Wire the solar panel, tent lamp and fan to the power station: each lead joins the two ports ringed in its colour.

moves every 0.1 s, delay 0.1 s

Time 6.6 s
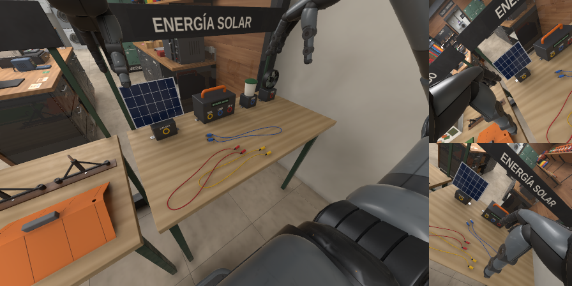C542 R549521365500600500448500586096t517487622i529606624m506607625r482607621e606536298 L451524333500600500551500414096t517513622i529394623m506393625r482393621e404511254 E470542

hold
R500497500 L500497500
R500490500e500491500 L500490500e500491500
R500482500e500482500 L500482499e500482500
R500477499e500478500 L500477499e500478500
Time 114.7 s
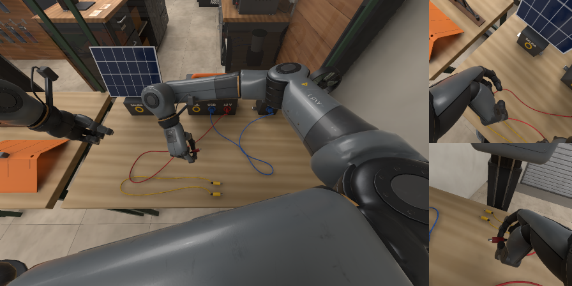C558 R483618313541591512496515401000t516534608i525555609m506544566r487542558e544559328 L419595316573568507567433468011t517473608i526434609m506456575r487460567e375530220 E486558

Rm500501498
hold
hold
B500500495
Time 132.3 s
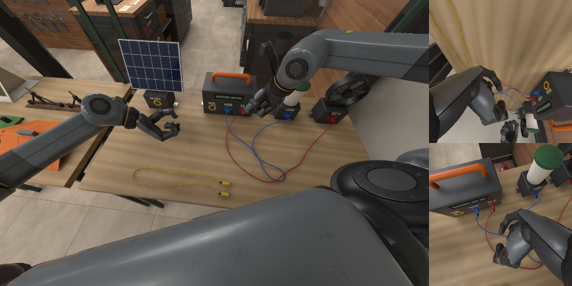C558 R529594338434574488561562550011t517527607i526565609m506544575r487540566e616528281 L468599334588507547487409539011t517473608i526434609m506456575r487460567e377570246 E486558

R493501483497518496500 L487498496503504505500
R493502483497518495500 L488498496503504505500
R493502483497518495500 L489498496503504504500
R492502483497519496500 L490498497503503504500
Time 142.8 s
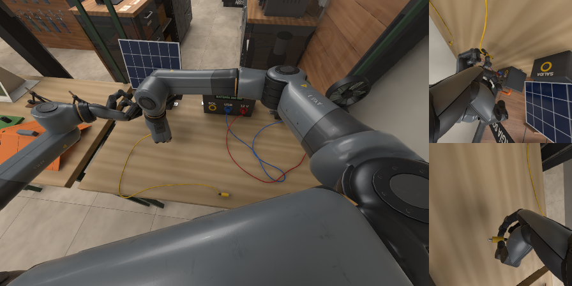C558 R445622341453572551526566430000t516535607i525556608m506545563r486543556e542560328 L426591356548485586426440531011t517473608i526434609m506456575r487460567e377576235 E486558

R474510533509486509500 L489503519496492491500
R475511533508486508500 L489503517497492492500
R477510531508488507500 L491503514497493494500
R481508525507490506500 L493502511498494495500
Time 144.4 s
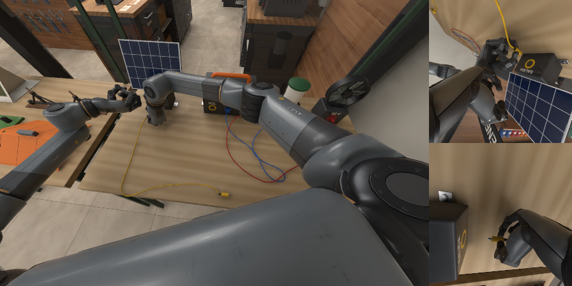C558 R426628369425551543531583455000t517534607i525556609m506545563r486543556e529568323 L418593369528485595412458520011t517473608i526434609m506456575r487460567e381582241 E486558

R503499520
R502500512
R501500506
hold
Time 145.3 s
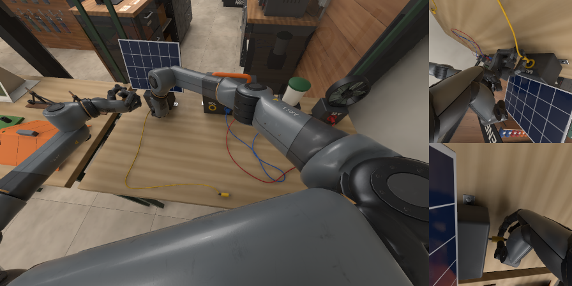C558 R428628378425551542532583455000t517534607i525556609m506545563r486543556e524567322 L418593369528485595412458520011t517473608i526434609m506456575r487460567e381582241 E486558

R501500503
R500500504
R500500504
R501499505
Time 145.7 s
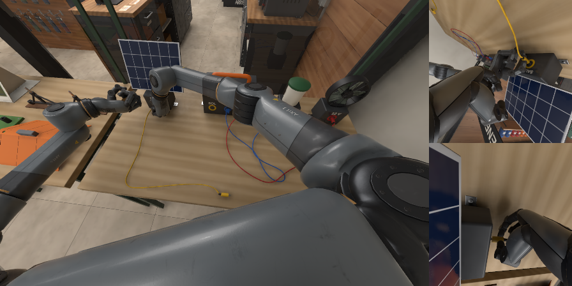C558 R428628380425551542532583455000t517534608i525556608m506545563r486543556e524567321 L418593369528485595412458520011t517473608i526434609m506456575r487460567e381582241 E486558

R502499506t503510495i500492495
R502500507t503512494i499490494
R501500508t503513494i499488493
R501500509t504515493i499486492
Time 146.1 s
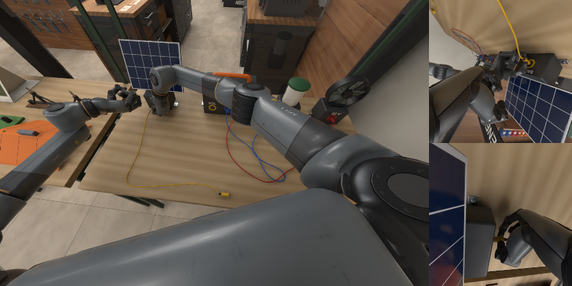C558 R428628381425551542532583455000t517534607i525556608m506545563r486543556e522567321 L418593369528485595412458520011t517473608i526434609m506456575r487460567e381582241 E486558

R503500510t505516492i499485490 L501500502
R503500510t506517491i499483489
R502499508
R503499508
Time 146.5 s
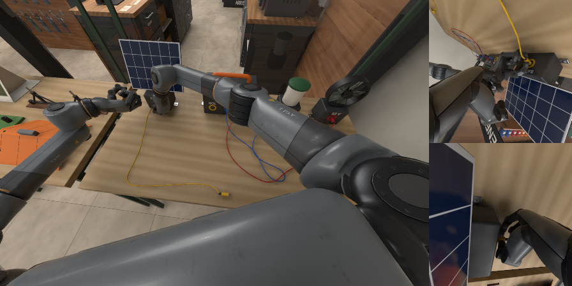C558 R428628383425551541532583455000t515536607i525556609m506545563r486543556e521567321 L418593369528485595412458520011t517473608i526434609m506456575r487460567e381582241 E486558

hold
hold
R502499504
R501499501
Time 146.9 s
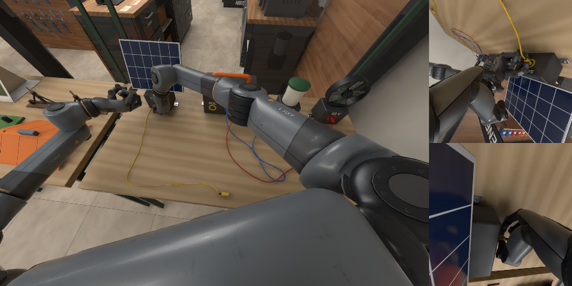C558 R428628383425551542532583455000t515536607i525556609m506545563r486543556e520567321 L418593369528485595412458520011t517473608i526434609m506456575r487460567e381582242 E486558

R501499500
R500499499 L500501500
R500499499
hold
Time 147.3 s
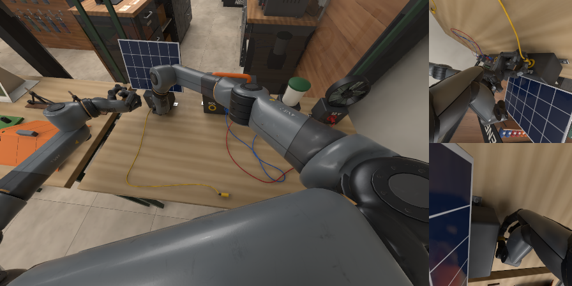C558 R428628382425551542532584455000t516536607i525556609m506545563r486543556e521567320 L418593369528485595412458520011t517473608i526434609m506456575r487460567e381582241 E486558

Rt506515492i499484490
Rt506511494i499487492
Rt505506497i499491495m500501499
Rt505508496i499490494
Rt502504498i499495497m500501500
Rt499501500i500499500m500499501
R500500501t499500500i500501500
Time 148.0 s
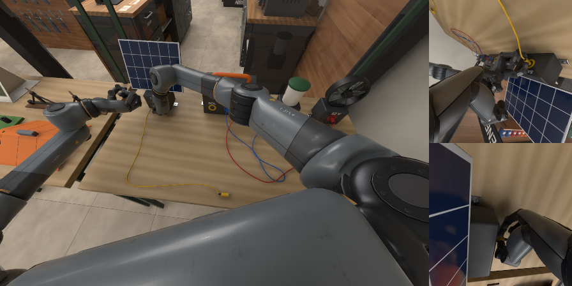C558 R428628382425551542532584455000t517535607i525556609m506546562r486543556e521567321 L418593369528485595412458520011t517473608i526434609m506456575r487460567e381582241 E486558

Rt500499500i500501500
Rt500498500i500502500
Rt500497500i500502500
Rt501492500i501508500m500499504r500498504
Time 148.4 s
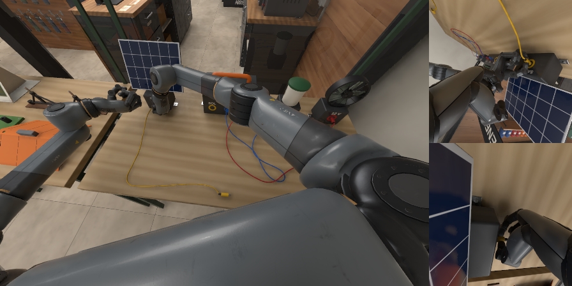C558 R428627382425551542532584455001t515534607i525559609m506545563r486543556e521567321 L418593369528485595412458520011t517473608i526434609m506456575r487460567e381582241 E486558

Ri501508499m500500506r500499505
Rt502496500i501505500m500501507r500499505
Rm500500506r500499506
Rm500500505
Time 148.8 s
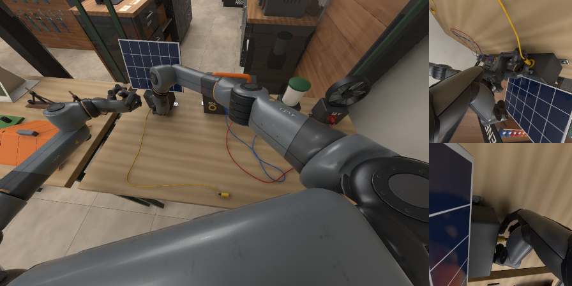C558 R428628382425551542532583455012t516527607i526566609m506544569r487542561e521567320 L418593369528485595412458520011t517473608i526434609m506456575r487460567e381582241 E486558

R500500499m500499504r500499504
R500500498
R500500497r500499502
R500499497
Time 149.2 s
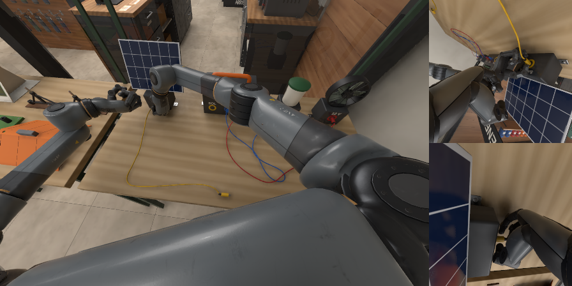C558 R428628382425551542532583455011t517527607i526566609m506544574r487541566e521567320 L418593369528485595412458520011t517473608i526434609m506456575r487460567e381582241 E486558

Rr500500501
hold
hold
R502497491
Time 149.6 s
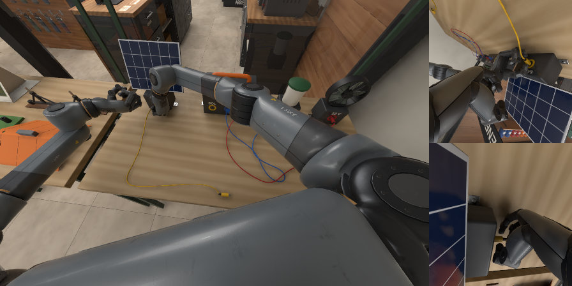C558 R428627381425551542532583455011t517527607i526566609m506544575r487540567e522567321 L418593369528485595412458520011t517473608i526434609m506456575r487460567e381582241 E486558

R505492481
R508485478
R510478477
R514474471498503498500
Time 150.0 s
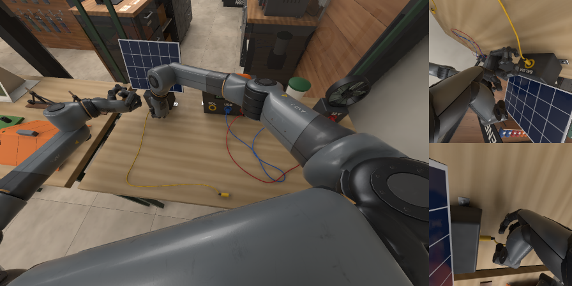C558 R430623373425551542532584455011t517527607i526566609m506544575r487540567e530566324 L418593369528485595412458520011t517473608i526434609m506456575r487460567e381582241 E486558

R517474465496507496500
R519481463494510494500
R521489462492512492500
R522493462490514491500
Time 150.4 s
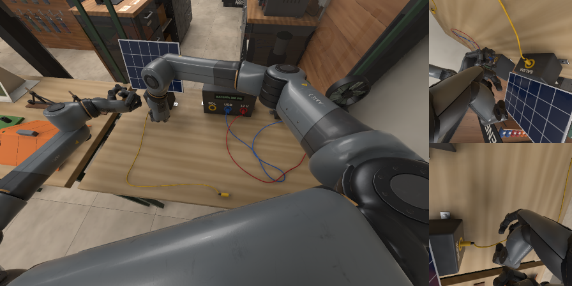C558 R438614359434559547531578446011t517527607i526566609m506544575r487540567e541559328 L418593369528485595412458520011t517473608i526434609m506456575r487460567e381582241 E486558

R522494463490515492500
R522495464491515492500
R522496465491514491500
R522496465491514491500
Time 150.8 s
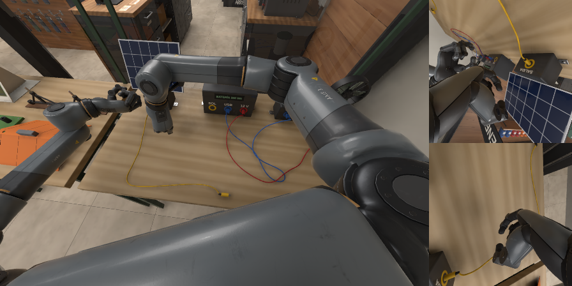C558 R449612343453572551526567430011t517527607i526566609m506544575r487540567e546555329 L418593369528485595412458520011t517473608i526434609m506456575r487460567e381582241 E486558

R522497465491514491500
R522499467491514491500
R522500468490515492500
R522501469490515492500
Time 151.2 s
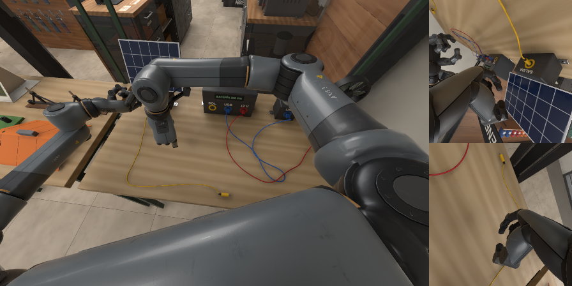C558 R460611328474583549518554418011t517527607i526566609m506544575r487540567e548554329 L418593369528485595412458520011t517473608i526434609m506456575r487460567e381582241 E486558

R523502469491514491500
R523504470491514491500
R522505472491514492500
R523506473491515492500
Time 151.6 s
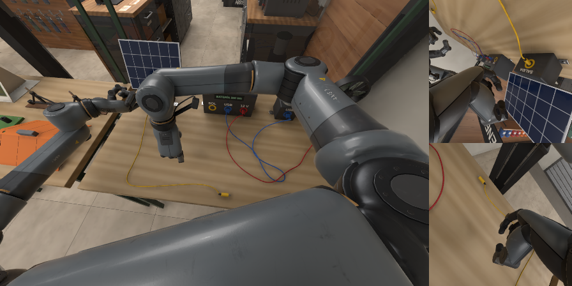C558 R470613314495591541505541409011t517527607i526566609m506544575r487540567e551556329 L418593369528485595412458520011t517473608i526434609m506456575r487460567e381582241 E486558

R523507474491515491500
R523509474491514491500
R523510475491514492500
R524511476491514492500
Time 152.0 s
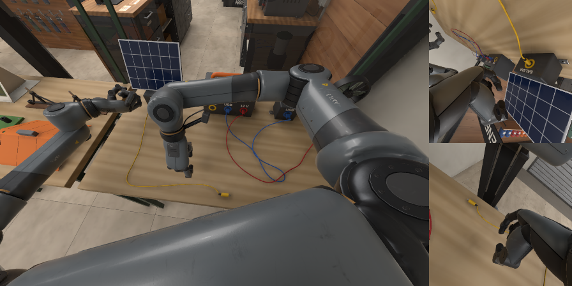C558 R481616302515595528488530405011t517527607i526566609m506544575r487540567e556559328 L418593369528485595412458520011t517473608i526434609m506456575r487460567e381582241 E486558

R524511477491514492500
R524512477492514492500
R524513477492514492500
R523513479492513492500
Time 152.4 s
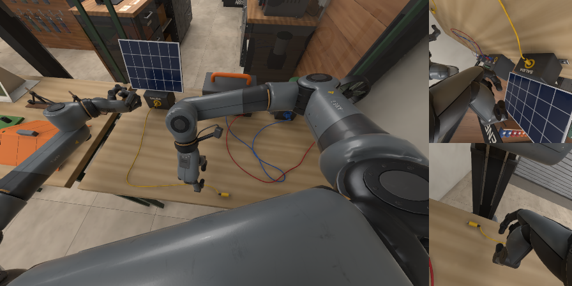C558 R492621291531594511471521407011t517527607i526566609m506544575r487540567e564564326 L418593369528485595412458520011t517473608i526434609m506456575r487460567e381582241 E486558

R521512482492513493500
R517510485493510494500
R512507489495507496500
R506504494498504498500
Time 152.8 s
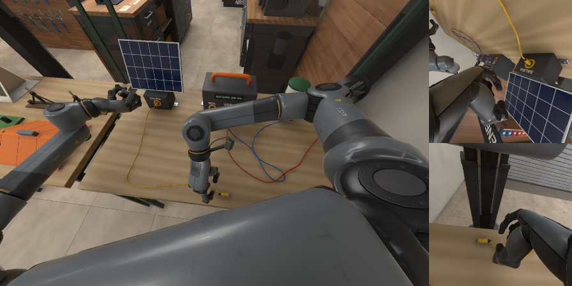C558 R501626283541591495457515411011t517527607i526566609m506544575r487540567e572568323 L418593369528485595412457520011t517473608i526434609m506456575r487460567e381582241 E486558

R502501498
hold
hold
R510508497
R519516494500499500500
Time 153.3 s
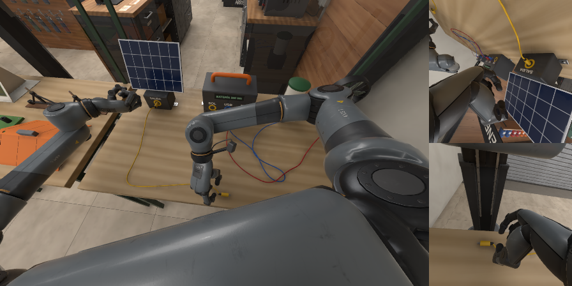C558 R503627281542591494455514412011t517527607i526566609m506544575r487540567e575569322 L418593369528485595412458520011t517473608i526434609m506456575r487460567e381582241 E486558

R519519494
R514518496
R507514497
R502511499 L499500500
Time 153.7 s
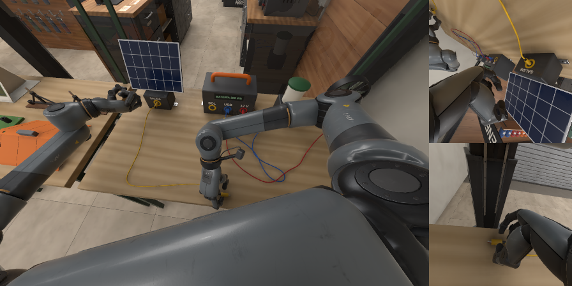C558 R509634279542591494456514411011t517527607i526566609m506544575r487540567e580571319 L418593369528485595412457520011t517473608i526434609m506456575r487460567e381582241 E486558

R500509500
R500508500
hold
R501503501
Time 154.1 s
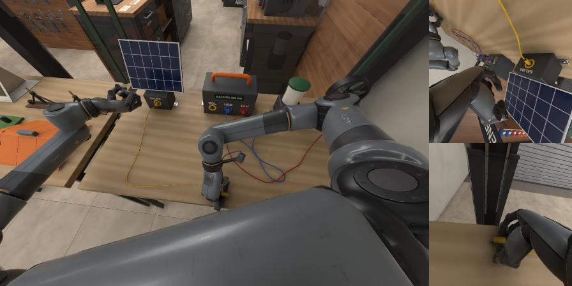C558 R510638279542591493456514411011t517527607i526565608m506544575r487540567e580572319 L418593369528485595412458520011t517473608i526434609m506456575r487460567e381582241 E486558

hold
hold
R500501503t500505500i500497501
R499501505
R499501504i500496501
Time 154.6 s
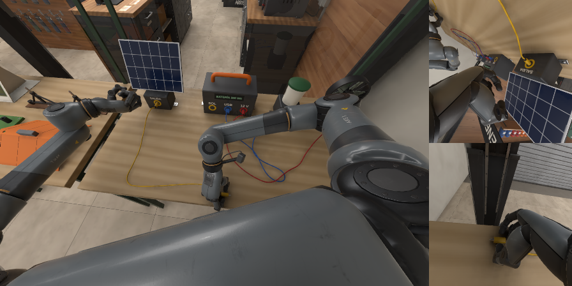C558 R510638279542591493456514411010t517528608i526565608m506544575r487540567e580573319 L418593369528485595412458520011t517473608i526434609m506456575r487460567e381582241 E486558

Ri500496501
Rt500501500i500496501
R501501501t500501500i500495500
Rt500502500i500495500
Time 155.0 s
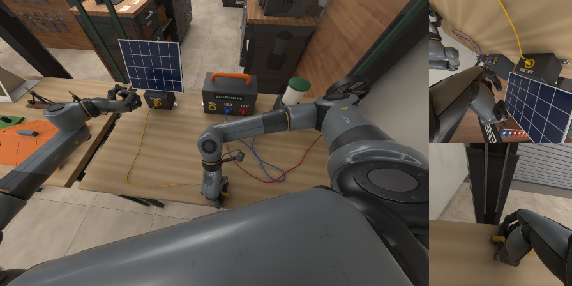C558 R510638280542591493456514411003t517532608i525560609m506544575r487540567e580572319 L418593369528485595412458520011t517473608i526434609m506456575r487460567e381582241 E486558

Rt500499500i500499500
Rt500501499i500499499m500500499r500500499
R501500501t500503498i500498498m500500497r500500497
R501497501i500498499
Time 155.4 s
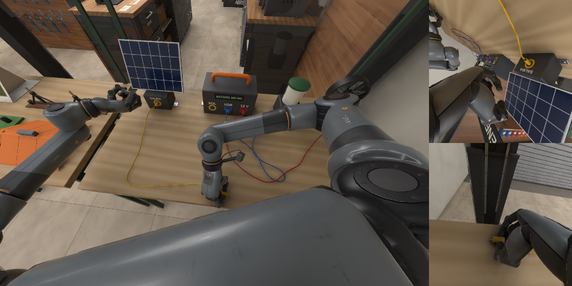C558 R510638280542591494456514411002t517532608i525557609m506544574r487540567e580572319 L418593369528485595412458520011t517473608i526434609m506456575r487460567e381582241 E486558

R500493500m500500497r500500497
R500489500t501502500m500500497r500500497
R500485500m500500497r500500497
R500479499r500501498
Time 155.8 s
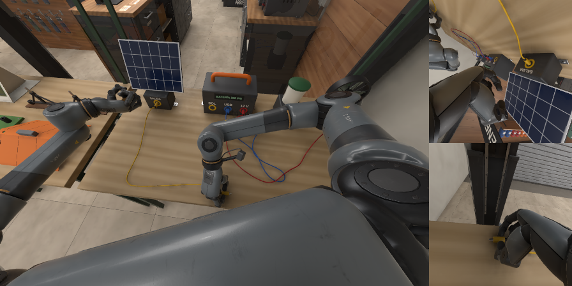C558 R510635280542591494456514411001t517533607i525557608m506544571r487540563e580571319 L418593369528485595412458520011t517473608i526434609m506456575r487460567e381582241 E486558

R500474499
R500474500
R500478500
R500487500
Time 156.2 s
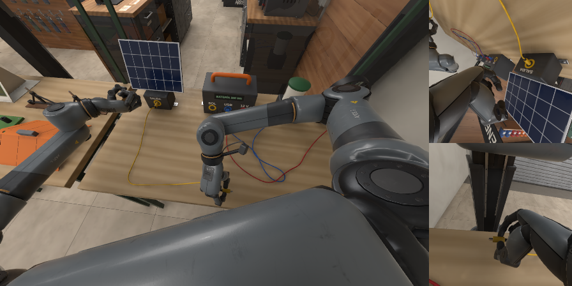C558 R510625280542591494456514412001t517533607i525557608m506544569r487541561e581567320 L418593369528485595412458520011t517473608i526434609m506456575r487460567e381582241 E486558

hold
hold
hold
R499498505501495501500t501503499i500497499 L505499499498500499500
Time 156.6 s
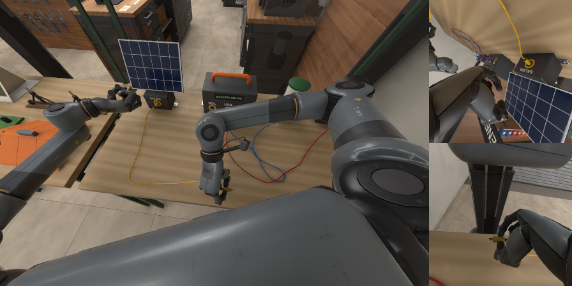C558 R510622280542591494456514412001t517533607i525557608m506544569r487541561e581565320 L418593369528485595412458520011t517473608i526434609m506456575r487460567e381582241 E486558

R497496510502490502500t501506498i500495498m500500499r500500499 L510498499496501497500
R494495514503486503500t501508497i499493497m500501498r500501498 L514498499494502496500
R493495516504484504500m500500497r500500497 L517498499493502495500
R494495518505483504500t501508497i499493497m500500497r500501497 L520497499492502495500
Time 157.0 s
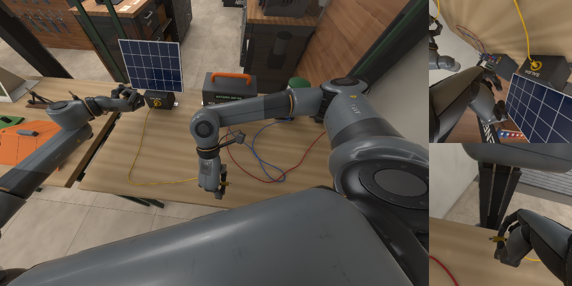C558 R508620285539592503470516406000t517534607i525556608m506544567r487542560e578564322 L423593369529490595410463524011t517473608i526434609m506456575r487460567e380581242 E486558

R495495519505483504500m500500497 L521497499492502495500
R494496520504483504500m500501498r500501498 L521498500492502494500
R494496521504483504500i499493496 L522499500491502494500
R495497522504483504500 L521501501491502494500
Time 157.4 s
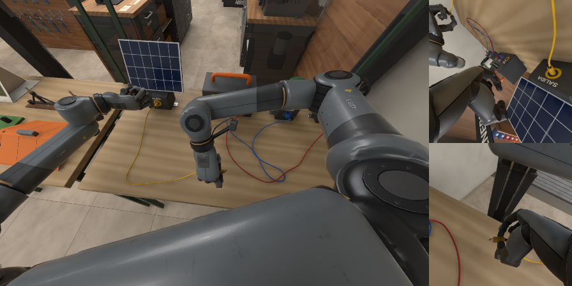C558 R505618294530594518494520402000t517534608i525556609m506545564r486543557e572561325 L432592369532499595408475530011t517473608i526434609m506456575r487460567e380579244 E486558

R495498522505483504500 L521500503491502494500e501494512
R495500524505483505500 L522501504492502495500
R495501525504483505500 L522501504492502495500
R495502527504484504500 L522503505491503494500
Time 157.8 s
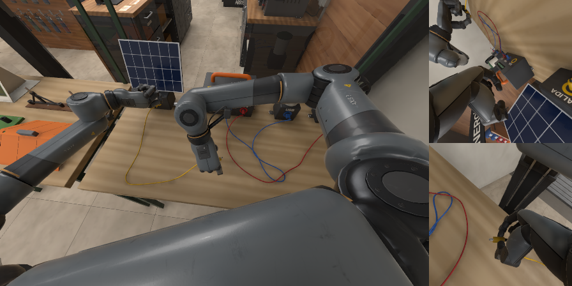C558 R502618305517594530518527405000t517534608i525556609m506545564r486543556e570558326 L442593370535509593408487536011t517473608i526434609m506456575r487460567e381578249 E486558

R496503528505484504500 L521504507491503494500
R496504530505483504500 L522505508492502495500
R496505531504483504500 L522505508492502495500
R497506533504483504500 L522506509491502494500
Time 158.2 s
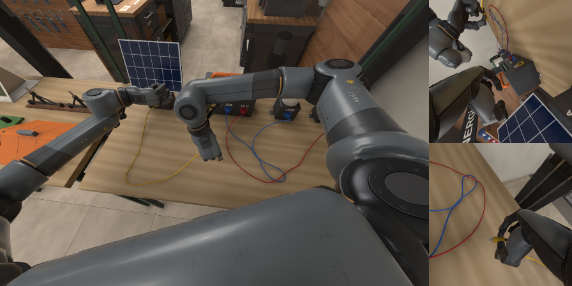C558 R500620318502593538539534414000t516534608i525556609m506545564r486543556e569556327 L451595373539518590408500540011t517473608i526434609m506456575r487460567e384578256 E486558

R497507534505483504500 L522507511491502494500
R496508535505483505500t502509496i499492496m500500499 L523507512492502494500
R496509536504483505500t503511495i499490495 L522508512492502495500
R497510537504483504500t503509496i500492496 L521508511492502495500
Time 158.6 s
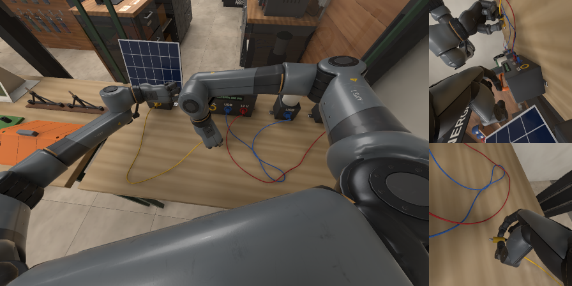C558 R497623334485590541556542429000t516534608i525556609m506545564r486543556e570554327 L461599378544525586410514542011t517473608i526434609m506456575r487460567e390580265 E486558

R497510538505483504500t503511495i499490494 L519508511492501495500
R497510536505484504500t503512494i499489493 L517508510493501496500
R498510533504486504500t503514493i499487492 L514505509495501497500
R498508527503488503500t504516492i499486491 L512505507496501497500
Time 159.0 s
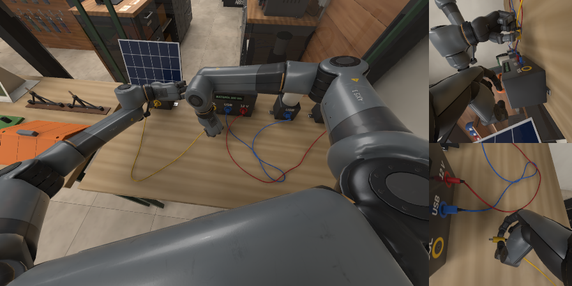C558 R496628350470586541569549447000t517534608i525556609m506545563r486543556e571554326 L470602382548532582413524542011t517473608i526434609m506456575r487460567e396581272 E486558

R498505520502491502500t504517491i499485490 L509504505497501498500
R499503510502495502500t504516492i499486491 L504502503498500499500
R500501502501499501500t503511495i499490494
Rt503508496i499493496
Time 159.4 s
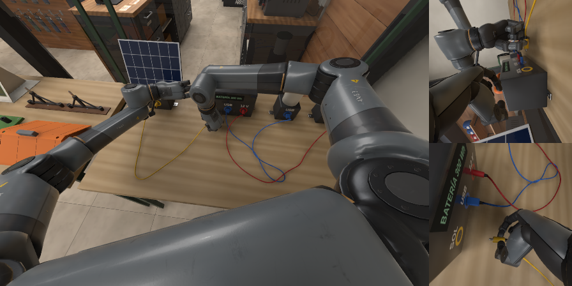C558 R495630357463584539573553456000t516534607i525556609m506545563r486543556e571555326 L473604384550534580414528542011t517473608i526434609m506456575r487460567e400582276 E486558

hold
hold
L500500500
R500499502
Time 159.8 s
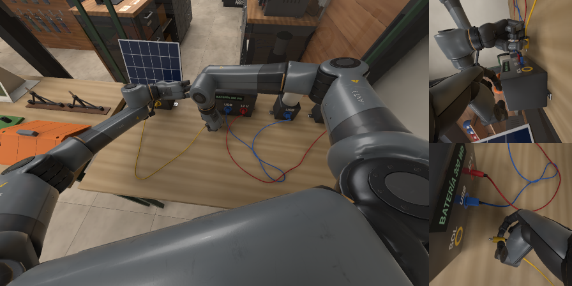C558 R495630357463584540573553456000t517534608i525556609m506545563r486543556e571555326 L473604384550534580414528542011t517473608i526434609m506456575r487460567e400582276 E486558

R502497513498499500500
R504496524496499500500
R505496527496499501500
R505497523497500501500
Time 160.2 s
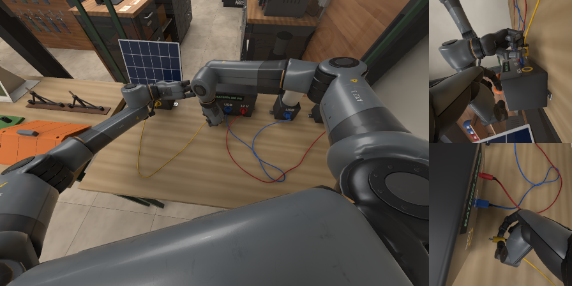C558 R496629364462585536573551454000t517534608i525556609m506545563r486543556e571555327 L473604384550534580414528542011t517473608i526434609m506456575r487460567e400582276 E486558

R504498517498500500500
R502499511
R500500506
R500500502501500500500
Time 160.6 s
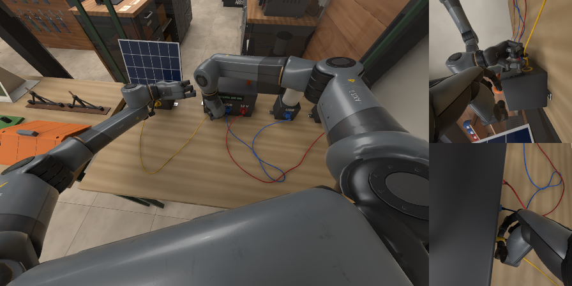C558 R497628370462586533573550453000t517534608i525556609m506545563r486543556e569555327 L473604384550534580414528542011t517473608i526434609m506456575r487460567e400582276 E486558

hold
hold
hold
R500500501
R500500502
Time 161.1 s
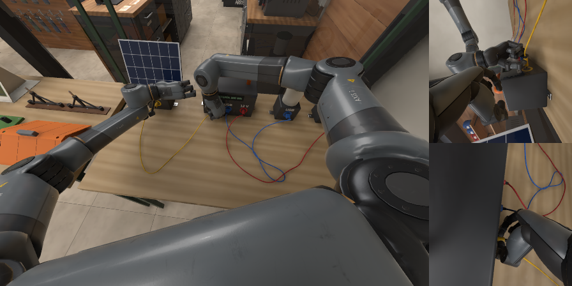C558 R497628371462586534573551454000t517534608i525556609m506545563r486543556e569555327 L473604384550534580414528542011t517473608i526434609m506456575r487460567e400582276 E486558

R500499503
R500499504
R500499504
R501500505t503509496i499491495
